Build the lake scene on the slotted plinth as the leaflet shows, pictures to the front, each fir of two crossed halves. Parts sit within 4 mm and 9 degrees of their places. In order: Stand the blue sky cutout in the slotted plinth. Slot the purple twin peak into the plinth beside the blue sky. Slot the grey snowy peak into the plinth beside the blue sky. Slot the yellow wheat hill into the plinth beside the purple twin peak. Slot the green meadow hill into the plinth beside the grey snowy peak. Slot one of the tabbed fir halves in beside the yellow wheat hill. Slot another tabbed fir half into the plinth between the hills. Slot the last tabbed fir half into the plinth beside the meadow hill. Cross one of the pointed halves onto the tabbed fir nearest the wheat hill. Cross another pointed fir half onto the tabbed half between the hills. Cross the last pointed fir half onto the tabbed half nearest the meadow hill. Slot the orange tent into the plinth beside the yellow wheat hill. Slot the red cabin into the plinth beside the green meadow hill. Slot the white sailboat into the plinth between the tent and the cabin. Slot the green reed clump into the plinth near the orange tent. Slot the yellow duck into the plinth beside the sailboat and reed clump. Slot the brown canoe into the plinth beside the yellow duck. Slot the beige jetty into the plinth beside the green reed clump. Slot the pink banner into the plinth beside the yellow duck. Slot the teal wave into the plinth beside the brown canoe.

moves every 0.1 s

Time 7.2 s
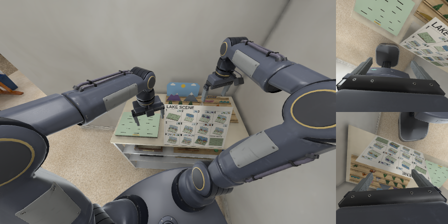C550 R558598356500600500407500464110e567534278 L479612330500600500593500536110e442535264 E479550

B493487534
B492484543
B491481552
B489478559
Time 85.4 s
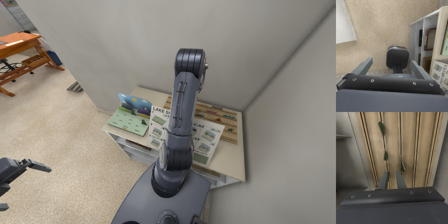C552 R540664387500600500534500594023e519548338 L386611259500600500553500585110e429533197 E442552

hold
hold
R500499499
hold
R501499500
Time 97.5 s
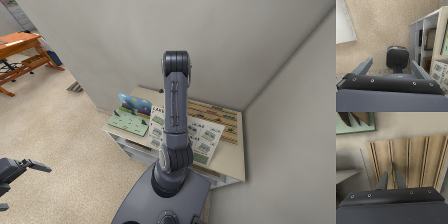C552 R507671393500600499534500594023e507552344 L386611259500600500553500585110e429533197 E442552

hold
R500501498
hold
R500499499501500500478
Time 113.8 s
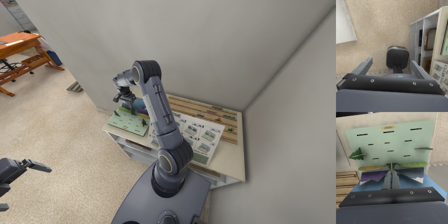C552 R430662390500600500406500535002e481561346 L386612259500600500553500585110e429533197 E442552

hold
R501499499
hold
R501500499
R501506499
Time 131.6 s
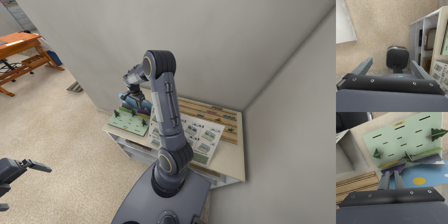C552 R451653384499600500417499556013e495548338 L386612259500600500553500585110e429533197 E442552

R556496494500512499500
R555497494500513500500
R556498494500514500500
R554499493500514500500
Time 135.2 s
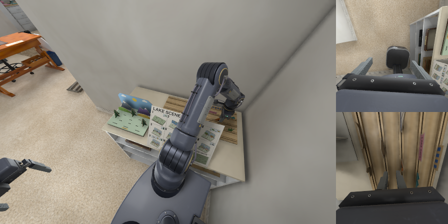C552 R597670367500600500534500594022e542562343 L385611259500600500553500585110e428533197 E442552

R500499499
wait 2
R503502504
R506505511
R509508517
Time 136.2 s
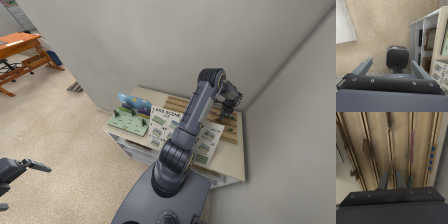C552 R601678376500600500534500594022e546571348 L385611259500600500553500585110e428533197 E442552

R500509500
R500505499
hold
hold
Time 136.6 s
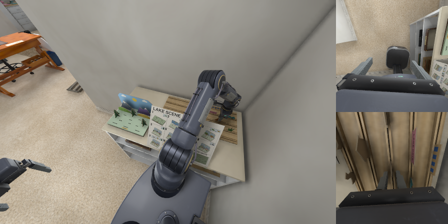C552 R601681376500600500534500594022e547573349 L385611259500600500553500585110e428533197 E442552

R500499499500500500478
hold
hold
hold
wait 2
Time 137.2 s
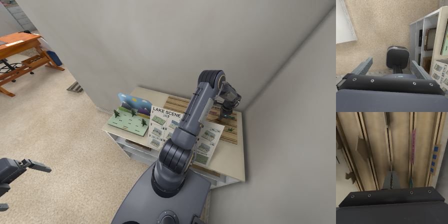C552 R601681376500600500534500594002e547573349 L385611259500600500553500585110e428533197 E442552

R500498499
R500492499
R499485499
R495480499
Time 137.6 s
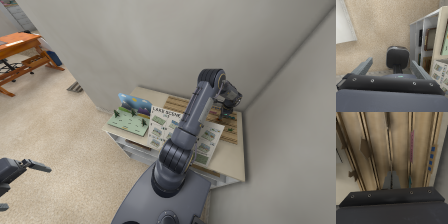C552 R601677376500600500534500594002e546571348 L385611259500600500553500585110e428533197 E442552

R488477499
R476477501
R463478503
R455481503e476473488
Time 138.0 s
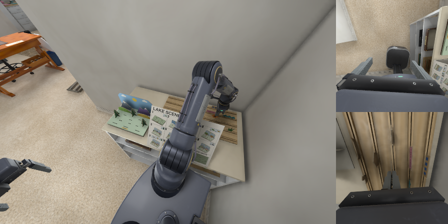C552 R589667377501600501534499594002e538561345 L385611259500600500553500585110e429533197 E442552

R451484504
R450486505
R449487505
R448488505
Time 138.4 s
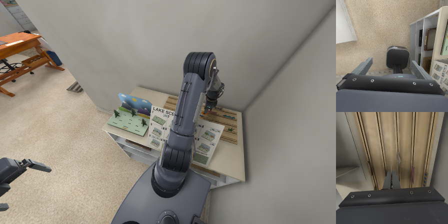C552 R567662380501600501534499594002e527551339 L386611259500600500553500585110e429533197 E442552

R449488505
R448489505
R449489504
R449490504
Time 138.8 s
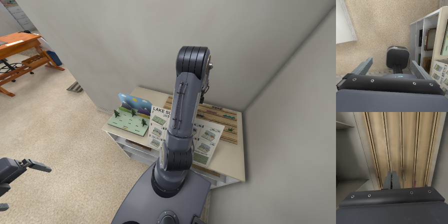C552 R545657382501600500534499594002e520544333 L386611259500600500553500585110e429533197 E442552

R448490504
R448490504
R449491504
R449492503
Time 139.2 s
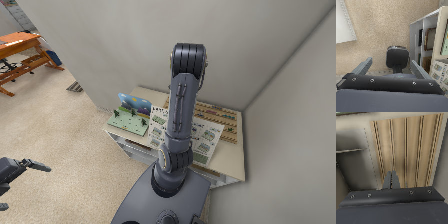C552 R522654385501600500534500594002e515541329 L386611259500600500553500585110e429533197 E442552

R449492502
R449493501
R448494500
R448495500
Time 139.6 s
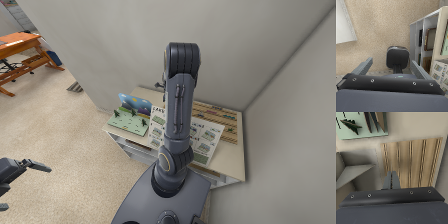C552 R500651385500600500534500594002e510540327 L386611259500600500553500585110e429533197 E442552

R447496499
R448498497
R449500496e483504506
R448502495
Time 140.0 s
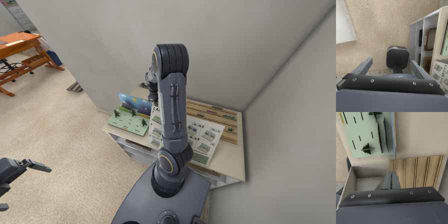C552 R477651384500600500534500594002e502541329 L386612259500600500553500585110e429533197 E442552

R449505494
R450509491
R452513490
R456519490
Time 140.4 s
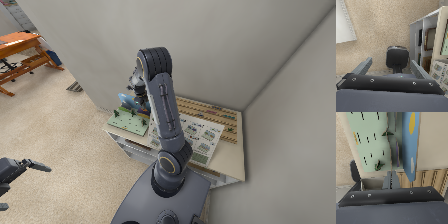C552 R455656381501600500534500594002e491545332 L386612259500600500553500585110e429533197 E442552

R461524490
R471528492
R483529494
R492526496
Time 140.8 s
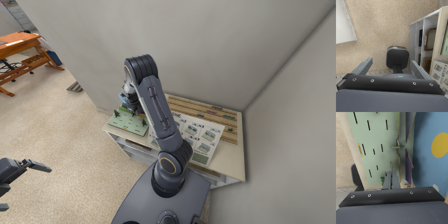C552 R444669378501600500534500594002e479552335 L386612259500600500553500585110e429533197 E442552

R497521498
R500515498
R501510499
R501504499
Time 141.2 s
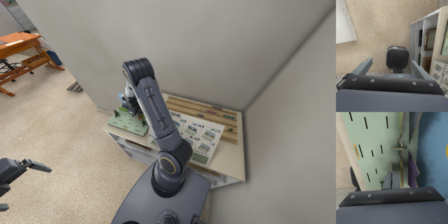C552 R444675378500600500534500594002e475556338 L386612259500600500553500585110e429533197 E442552

hold
hold
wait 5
R503502499
R504504498
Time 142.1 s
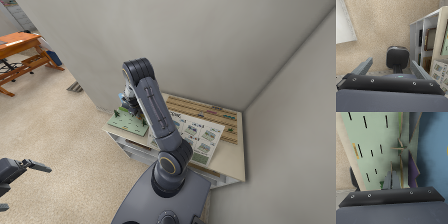C552 R445675378500600500534500594002e475556338 L386612259500600500553500585110e429533197 E442552

R502504498
R501502498
R500503498
R501505499
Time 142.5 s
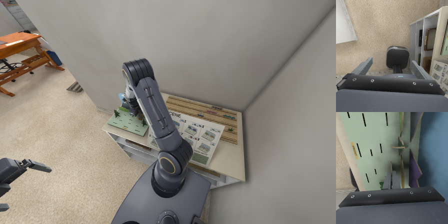C552 R445677377500600500534500594002e475557338 L386612259500600500553500585110e429533197 E442552

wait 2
R500499500
hold
R500500500
R500503500
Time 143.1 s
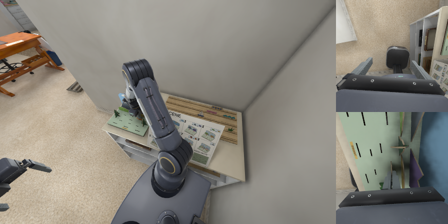C552 R445678377500600500534500594002e474558339 L386612259500600500553500585110e429533197 E442552

R500505500501500501511
R500504500
R500501500500500500500
hold
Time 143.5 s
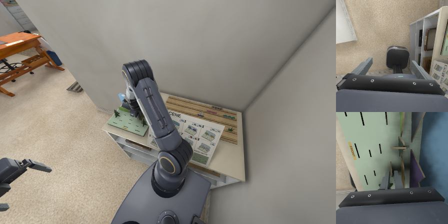C552 R444680378500600500534500594013e474558340 L386612259500600500553500585110e429533197 E442552

R501498499
R501492499
R501484499
R502473499
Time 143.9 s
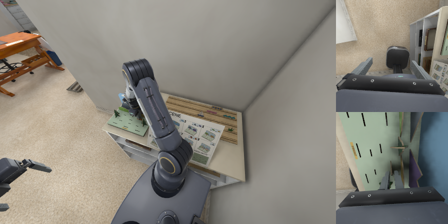C552 R445676378500600500534500594013e475556338 L386612259500600500553500585110e429533197 E442552

R505463500e518481489
R515457504e527478488
R526456507
R536463509
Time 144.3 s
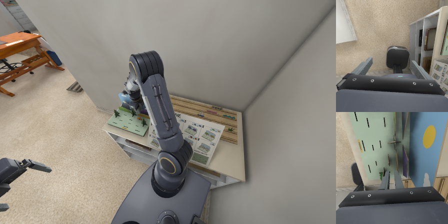C552 R450659379500600500534500594013e486547333 L386611259500600500553500585110e429533197 E442552

R544469511
R550478510
R552484507
R554490504
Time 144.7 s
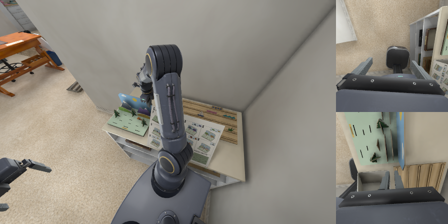C552 R471649384500600500534500594013e499541329 L386611259500600500553500585110e429533197 E442552

R554494501
R556498498
R555501495
R555504491
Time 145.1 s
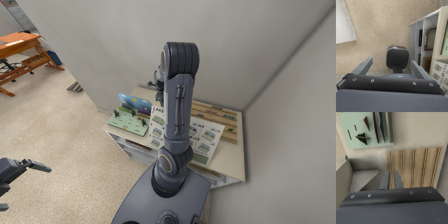C552 R494648384500600500534500594013e510539325 L386611259500600500553500585110e429533197 E442552

R553506488500500500509
R553508485
R551509484
R551510482
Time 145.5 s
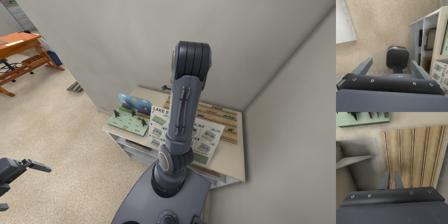C552 R517652378499600500534500594018e516538322 L386611259500600500553500585110e429533197 E442552

R550511481
R549512481
R551512480
R550512480
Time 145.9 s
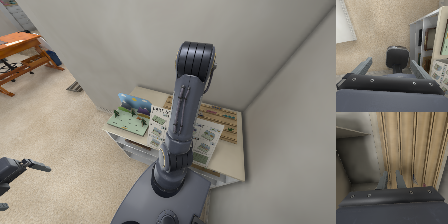C552 R538657370499600500534500594022e519539323 L386611259500600500553500585110e429533197 E442552

R550513480
R549513481
R547512483
R544512485
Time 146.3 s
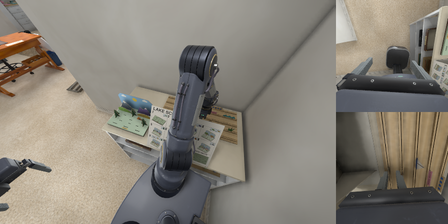C552 R559663362500600500535500594022e523543330 L386611259500600500553500585110e429533197 E442552

R536510489
R530508491
R524506493
R516505494
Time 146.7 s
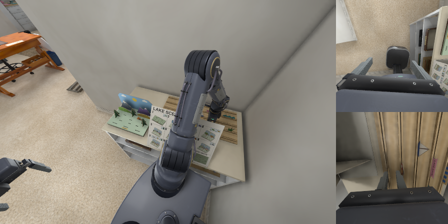C552 R573667359500600500534500594022e528548336 L385611259500600500553500585110e429533197 E442552

R510503496
R505501498
hold
hold
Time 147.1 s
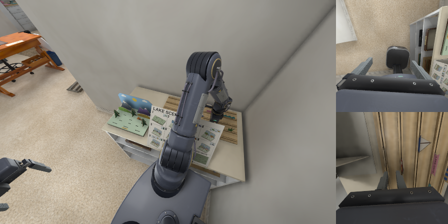C552 R575668358500600500534500594022e530550337 L385611259500600500553500585110e429533197 E442552

R502502505
R504505512
R507509518
R508513520
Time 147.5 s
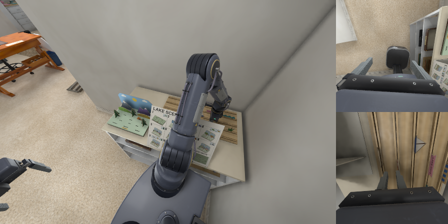C552 R577670363500600500534500594022e531553340 L386611259500600500553500585110e429533197 E442552

R506517515e509516513
R503519507
R501514501
R500509500
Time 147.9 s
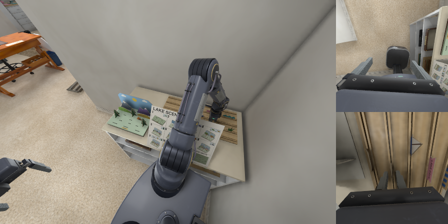C552 R579678368500600500534500594022e534559345 L385611259500600500553500585110e429533197 E442552

R500504499
hold
hold
R500499499500499500478
hold
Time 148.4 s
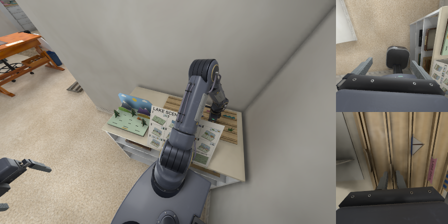C552 R579679368500600500534500594022e534560346 L385611259500600500553500585110e429533197 E442552

hold
hold
hold
hold
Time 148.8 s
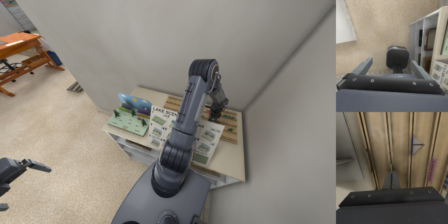C552 R579679368500600500534500594002e534560346 L385611259500600500553500585110e429533197 E442552

R501498499
R501492499
R500485499
R495479499
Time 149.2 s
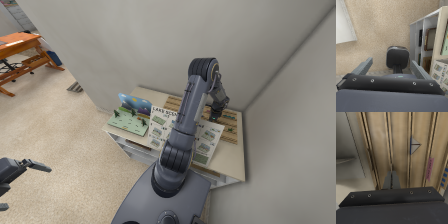C552 R579675368500600500533500594002e533558345 L385611259500600500553500585110e429533197 E442552

R489476500
R475477501
R463479503
R455483504
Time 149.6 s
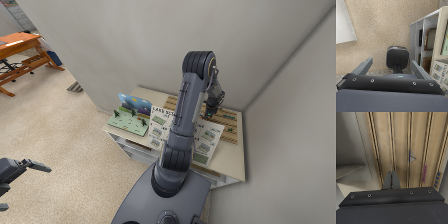C552 R566666369500600500534500594002e526550338 L385611259500600500553500585110e429533197 E442552

R451484506
R450486506
R449487506
R448487507
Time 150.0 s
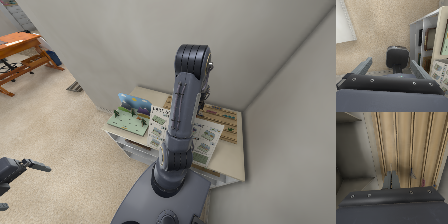C552 R545660372500600500533500594002e519542330 L386611259500600500553500585110e429533197 E442552

R449487507
R449488507
R450488507
R449487508500501500500
